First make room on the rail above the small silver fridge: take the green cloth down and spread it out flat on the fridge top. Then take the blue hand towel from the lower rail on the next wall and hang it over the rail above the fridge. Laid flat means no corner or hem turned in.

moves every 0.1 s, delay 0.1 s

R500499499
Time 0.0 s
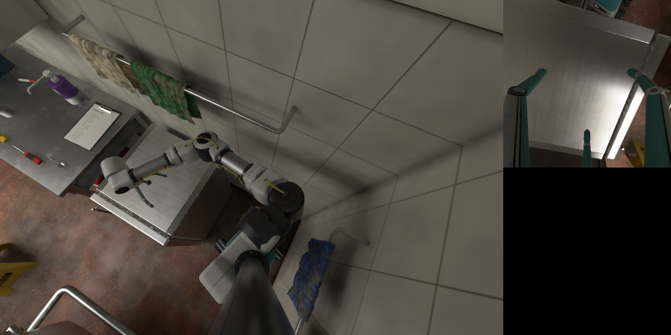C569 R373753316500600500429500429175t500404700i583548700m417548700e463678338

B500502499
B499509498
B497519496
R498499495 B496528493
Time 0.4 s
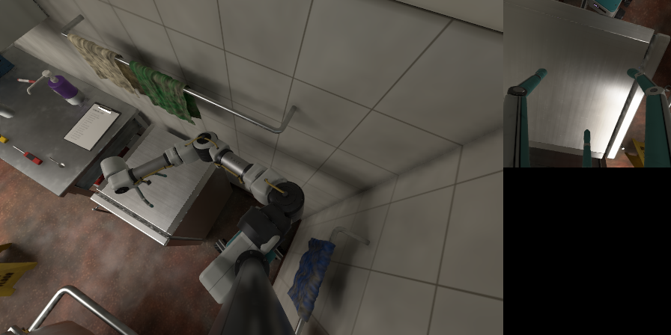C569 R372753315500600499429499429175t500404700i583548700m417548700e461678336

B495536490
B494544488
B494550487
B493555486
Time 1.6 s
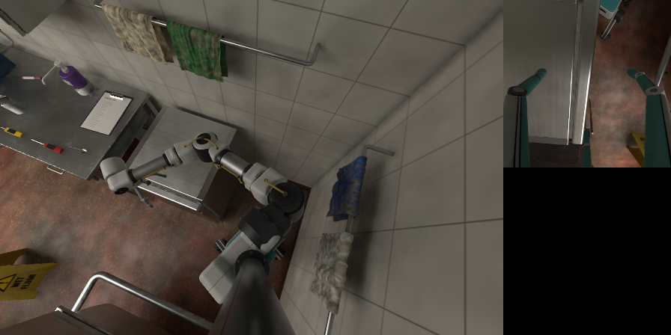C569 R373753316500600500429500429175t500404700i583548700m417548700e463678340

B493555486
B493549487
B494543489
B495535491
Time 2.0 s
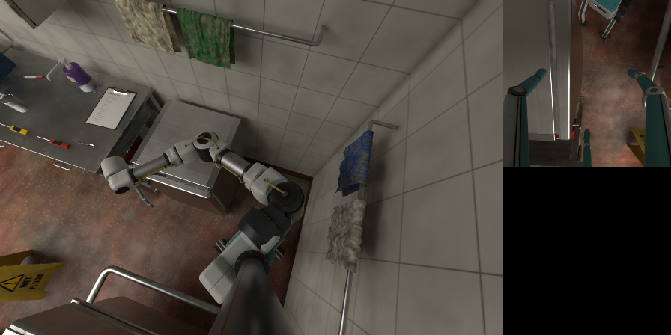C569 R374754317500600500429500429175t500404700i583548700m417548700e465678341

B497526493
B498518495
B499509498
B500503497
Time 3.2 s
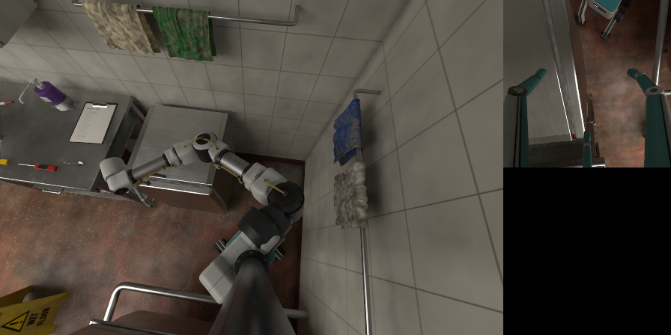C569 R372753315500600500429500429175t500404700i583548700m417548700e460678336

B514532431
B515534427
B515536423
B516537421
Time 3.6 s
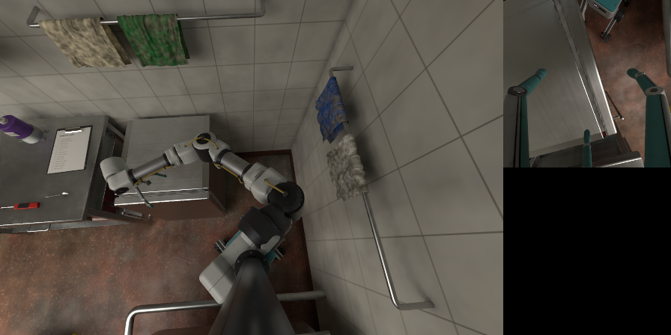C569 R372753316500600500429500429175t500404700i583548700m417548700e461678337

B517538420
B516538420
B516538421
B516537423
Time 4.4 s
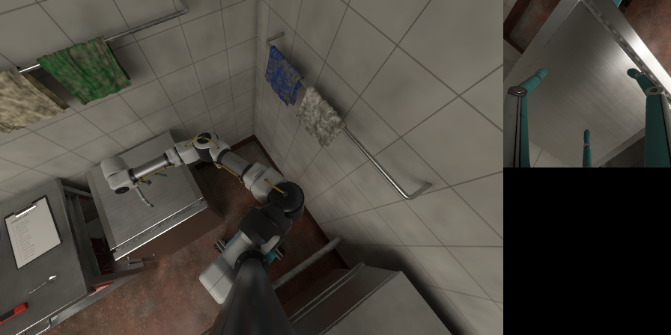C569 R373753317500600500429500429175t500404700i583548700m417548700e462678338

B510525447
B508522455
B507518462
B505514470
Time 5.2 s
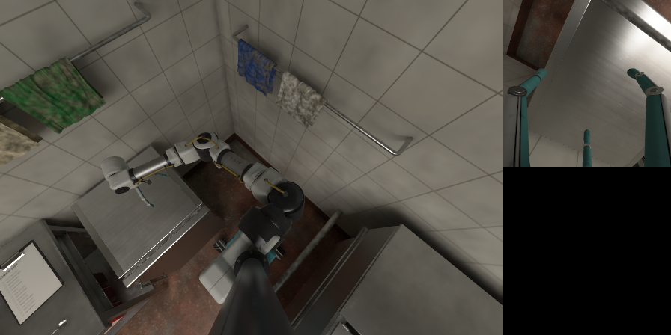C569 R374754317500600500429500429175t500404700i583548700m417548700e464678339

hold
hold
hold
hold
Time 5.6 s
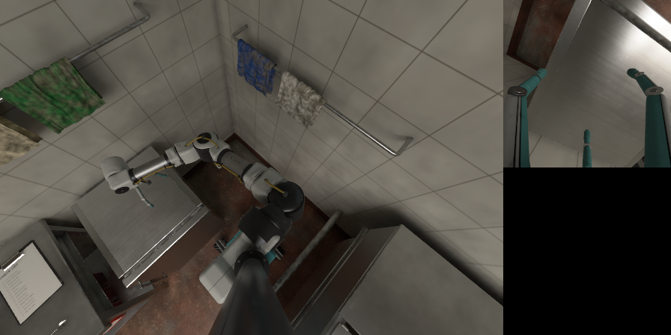C569 R373753317500600500429500429175t500404700i583548700m417548700e463678338

hold
R500495498e500506495
R500487498e501510490
R500479498e501509486
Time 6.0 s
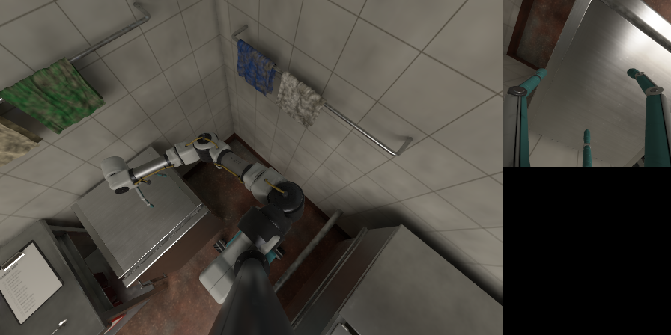C569 R373753316500600500429500429175t500404700i583548700m417548700e463679338

R500475499e501504485
R500476499e500502484
R500483498e499506484
Re499508487
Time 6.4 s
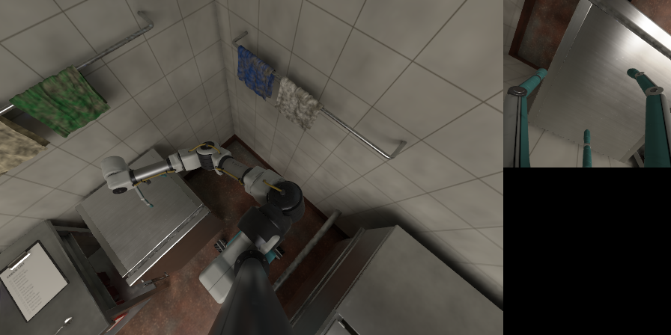C569 R372753317500600499429499429175t500404700i583548700m417548700e463689333

R501498499
hold
hold
hold
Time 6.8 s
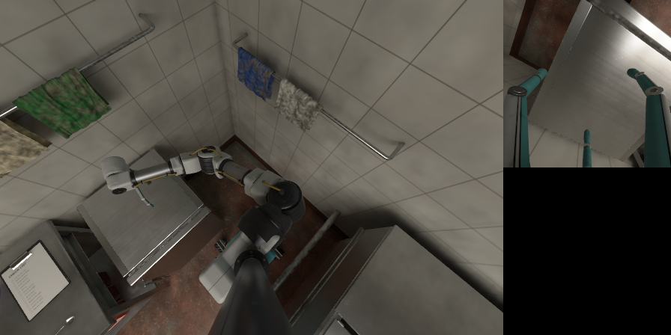C569 R373753317500600499429500429175t500404700i583548700m417548700e463693330

R501490506497502503500t500503500i498499500m502499500
R502481513494504506500t500508500i493496500m507496500
R504474520491506508500t500512500i490494500m510494500
R505473521490506509500t500511500i490494500m510494500
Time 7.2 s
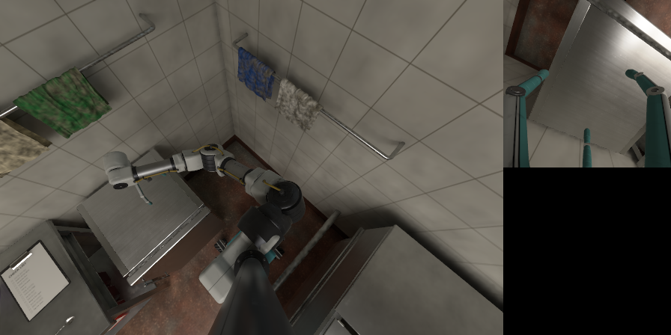C569 R373750320496600495428494431167t500410700i578545700m422545700e465693333

R505472521490507509500t500511500i491495500m509495500
R504473520490506509500t500511500i490495500m510495500
R504473520491506509500t500511500i491495500m509495500
R503473520491506509500t500511500i491494500m509494500
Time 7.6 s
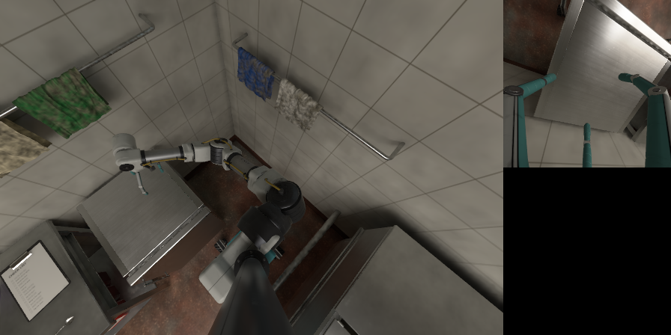C569 R373740326484597484424477439138t500425700i565538700m435538700e473694341

R504473519491507509500t500511500i491494500m509494500
R504473520490507509500t500511500i490494500m510494500
R504474519490506509500t500511500i490495500m510495500
R503474520490506509500t500511500i490495500m510495500
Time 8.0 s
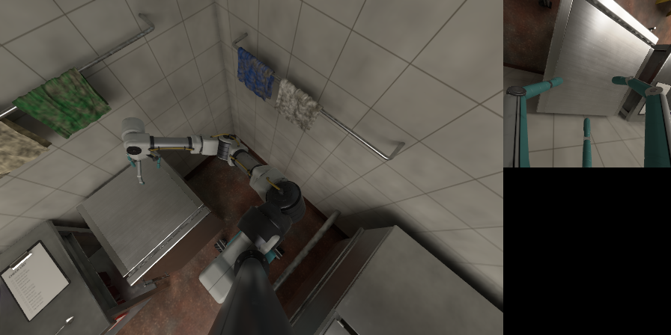C569 R374731333472593475423462449110t500439700i554531700m446531700e480695346

R503474520490506509500t500511500i490494500m510494500
R504474519491506509500t500512500i490494500m510494500
R504474519491506509500t500512500i490494500m510494500
R504474519491506509500t500512500i490494500m510494500
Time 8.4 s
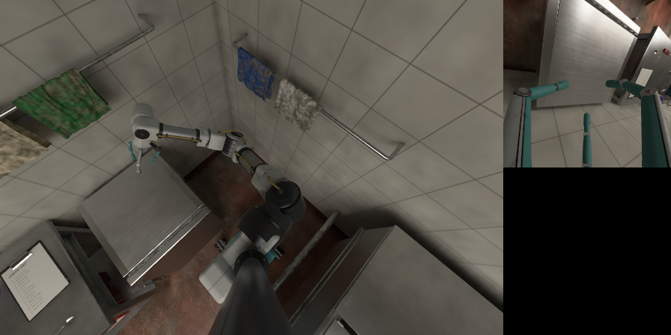C569 R374722340460585467424449460081t500454700i541524700m459524700e486696350

R504474520490507509500t500512500i489494500m511494500
R503474519490507509500t500512500i489494500m511494500
R504475519490506509500t500506500i489494500m511494500
R503475518490506510500t500506500i495497500m505497500
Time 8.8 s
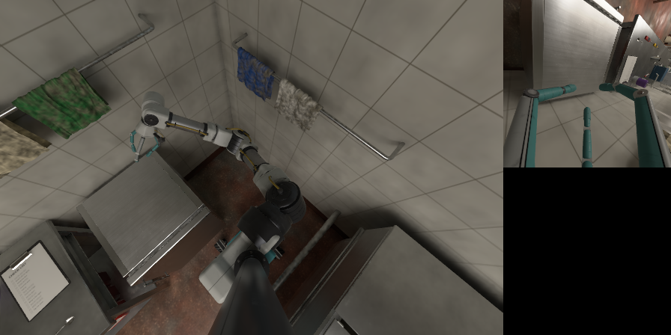C569 R374712347448576461428436473051t500470700i528516700m472516700e492697352

R504475519491506509500t500503499i498499499m502499499
R504474519491506509500t500509498i493496498m507496498
R504474518491506509500t500501500i499499500m501499500
R503475518490507509500
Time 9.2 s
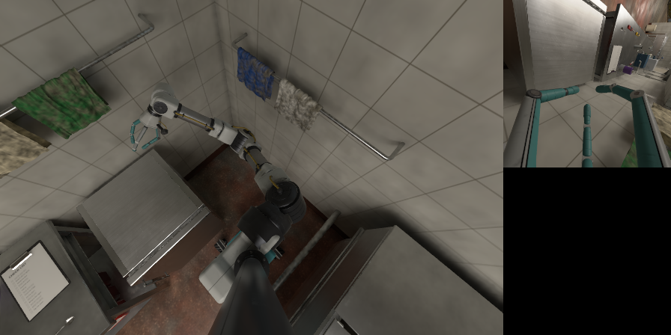C569 R375703354437565457434426485035t500477698i521512699m479512699e496698353

R503475518490507509500
R503475518490507509500
R503475518491506510500
R503475518491506510500
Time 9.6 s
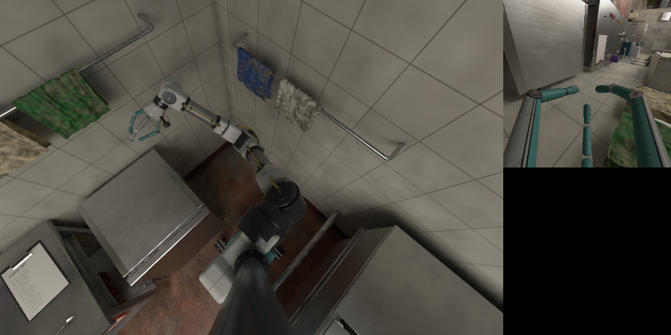C569 R375693361427552456442419500040t500474700i523513700m477513700e499699354

R503475518491506509500
R503475518490506509500
R503475518490506509500
R503475518490507509500
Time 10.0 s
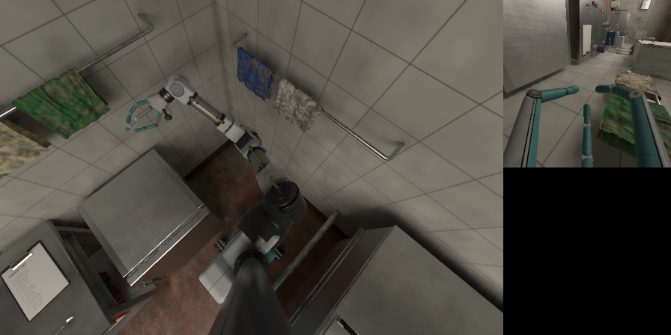C569 R376684368419538456452413514040t500474700i523513700m477513700e501701354

R503475517491507509500
R503475517491507509500
R502475517491506510500
R502475517490506510500
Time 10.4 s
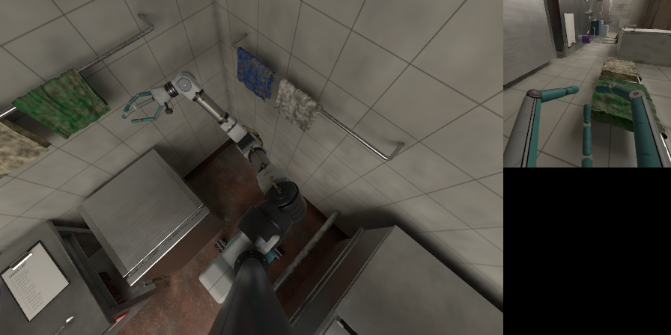C569 R376675375412524460463411527040t500474700i523513700m477513700e503702353

R502475517490506509500
R502475516490506509500
R503475516491507509500
R502476515491507509500
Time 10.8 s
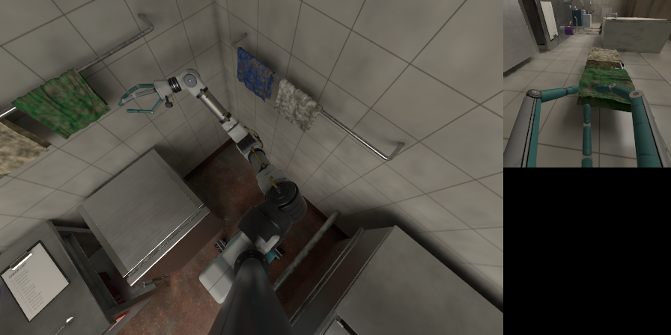C569 R376665382407509464476412540040t500474700i523513700m477513700e502704352

R502483510
R501490504497502503500
R500496500
hold
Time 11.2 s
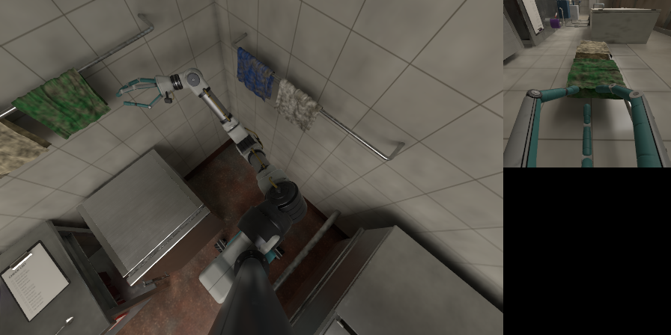C569 R377660386405501469484413547040t500474700i523513700m477513700e502705351

hold
hold
hold
R500498497
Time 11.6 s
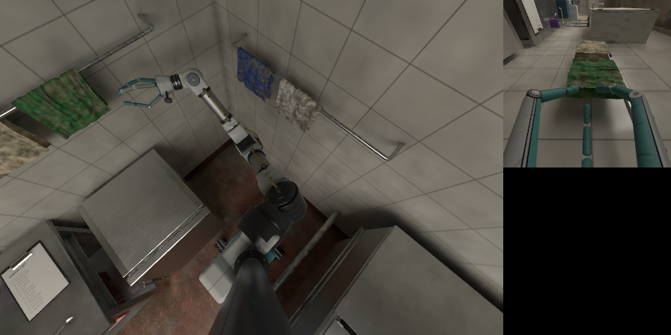C569 R377660386405501469484413547040t500474700i523513700m477513700e502705351

R500497496
hold
R500498496
hold
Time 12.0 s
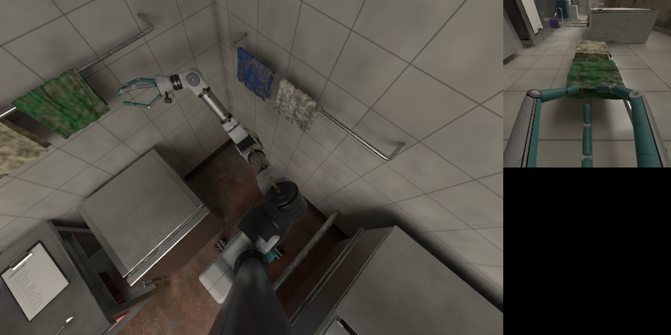C569 R377659386405501469484413547040t500474700i523513700m477513700e502705351

hold
R498499497
R489499496
R479499495500499501500
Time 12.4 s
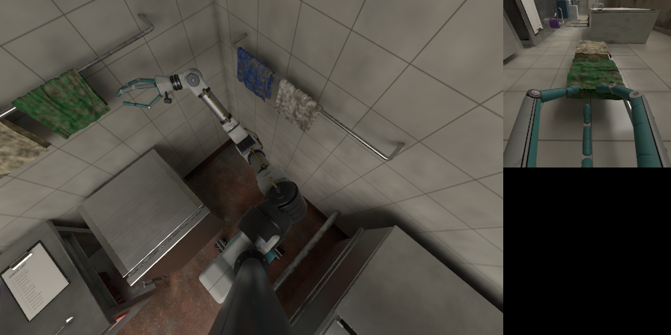C569 R376659385405501469484413547040t500474700i523513700m477513700e502705351

R470500493
R467500493
R468499493500499500500
R469499492
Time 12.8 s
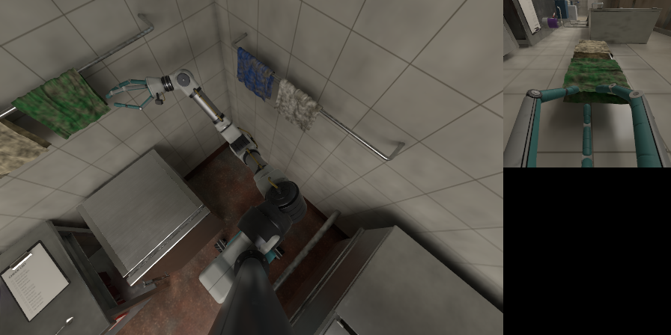C569 R366660384405500467484413547040t500474700i523513700m477513700e495702350

R471499488
R473500484
R475499479501499500500
R476499476
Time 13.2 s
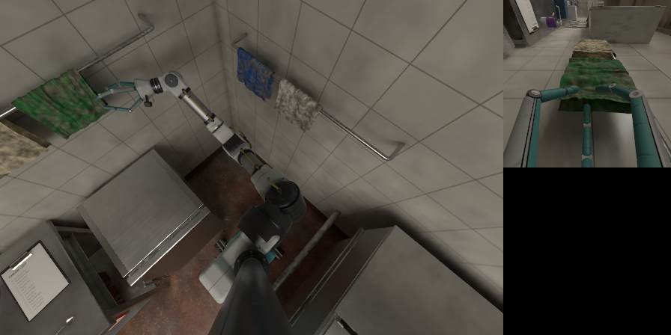C569 R356660380406500466483413547040t500474700i523513700m477513700e488699348

R476499473500499500500
R475499470500499500500
R474498468500498500500
R474498468t500503500i497499500m503499500
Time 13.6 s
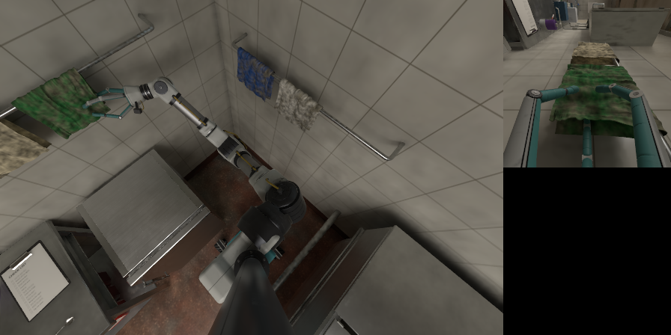C569 R348660371406500465483413547040t500474700i523513700m477513700e483698345

R474498468500498500500t500505500i495498500m505498500
R474498468t500505500
R473498468t500505500i496497500m504497500
R473499468500499500500t500505500i496497500m504497500
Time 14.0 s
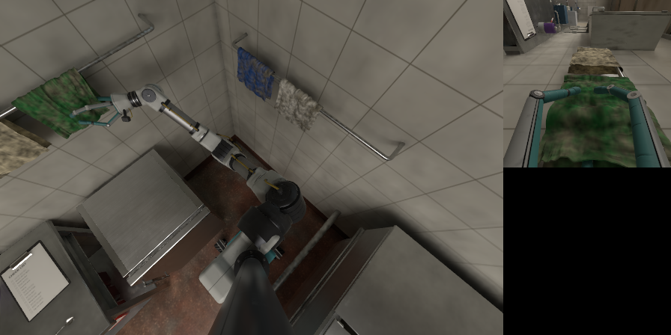C569 R339660361407500463482413546030t500479700i518511700m482511700e477698341

R474499470t500505500i496497500m504497500
R477499473500499500500t500505500i496497500m504497500
R485499482t500505500i496498500m504497500
R493499490t500505500i495498500m505498500
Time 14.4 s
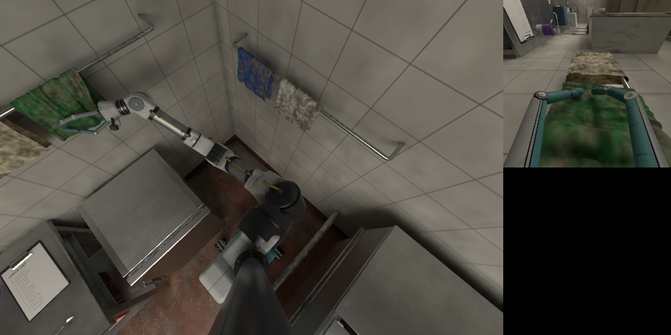C569 R330660351408500462481413546018t500486700i514508700m486508700e471696337

Rt500505500i495498500m505498500
Rt500505500i496497500m505498500
Rt500505500i496497500m504497500
Rt500505500i496497500m504497500
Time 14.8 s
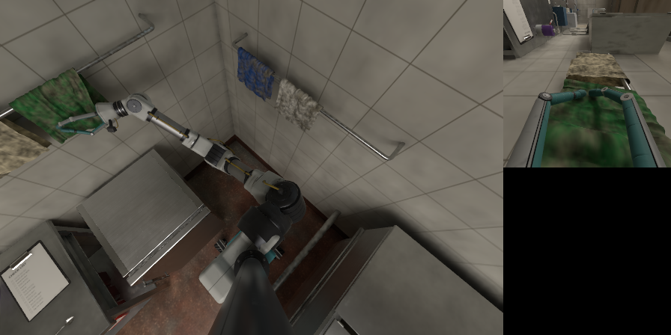C569 R329660350408500462481413546005t500492700i508505700m492505700e470696336

Rt500505500i495498500m504497500
Rt500506500i495497500m505497500
Rt500507499i494497499m506496499
Rt500507499i493496499m507495499
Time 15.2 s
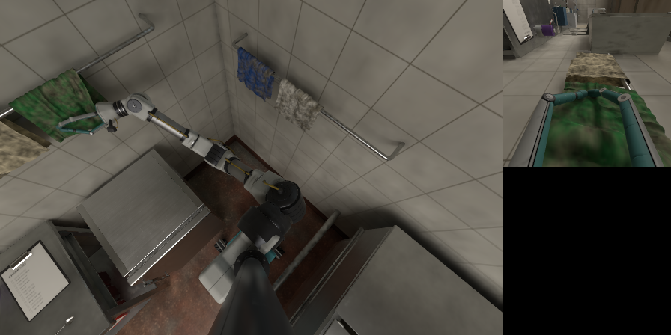C569 R329660350408500462481413546001t500495701i506504701m493505701e470696336

Rt500505498i496497498m505496498
Rt500510496i490494495m511493495
Rt500515494i484490492m516490492
Rt500517493i481489491m519488491
